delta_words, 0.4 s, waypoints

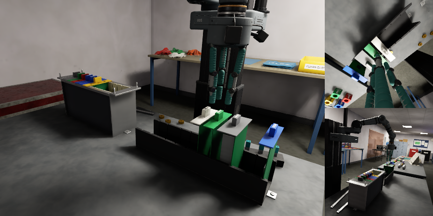R 159 172 534, -1 100 1, -79 -1 61, 32. Base. Camera 408, 1 36 93, 100 -2 0

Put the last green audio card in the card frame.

R right 1 down 44 away 1 tipaway 0 B500500500
